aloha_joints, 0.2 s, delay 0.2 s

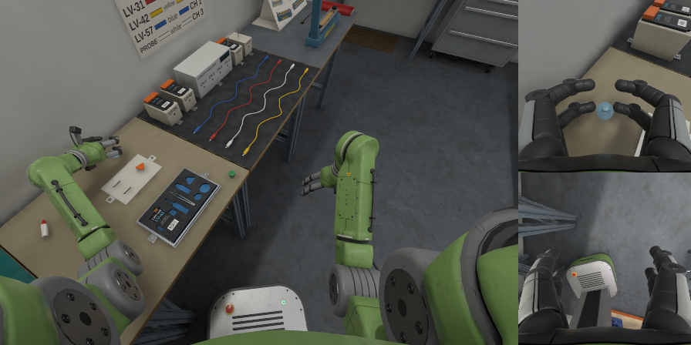R joints 13 -30 64 80 127 142 -143, 430 -267 -3, 9 2 -100, -25 -97 -4, 126, tips 18 -74 147, 18 74 147, -18 74 147, -18 -74 147. L joints 38 24 4 79 62 -75 64, 675 472 52, 85 -8 -52, -9 -100 0, 25, tips 18 20 131, 18 -20 130, -18 -20 131, -18 21 131. Torso joints 632. Base. Camera 102 -6 666, 54 -6 -84, -10 -99 0
[0.659, 0.415, 0.070, 1.375, 1.075, -1.305, 1.118, 0.20, 0.018, 0.020, 0.131, 0.018, -0.020, 0.130, -0.018, -0.020, 0.131, -0.018, 0.021, 0.131, 0.224, -0.515, 1.119, 1.397, 2.217, 2.475, -2.492, 1.00, 0.018, -0.074, 0.147, 0.018, 0.074, 0.147, -0.018, 0.074, 0.147, -0.018, -0.074, 0.147, 0.632, 0.000, 0.000, 0.000]

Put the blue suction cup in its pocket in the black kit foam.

[0.656, 0.415, 0.063, 1.364, 1.069, -1.286, 1.101, 0.20, 0.018, 0.021, 0.131, 0.018, -0.020, 0.130, -0.018, -0.020, 0.131, -0.018, 0.020, 0.131, 0.224, -0.514, 1.119, 1.395, 2.217, 2.475, -2.492, 1.00, 0.018, -0.074, 0.147, 0.018, 0.074, 0.147, -0.018, 0.074, 0.147, -0.018, -0.074, 0.147, 0.632, 0.000, 0.000, -0.001]
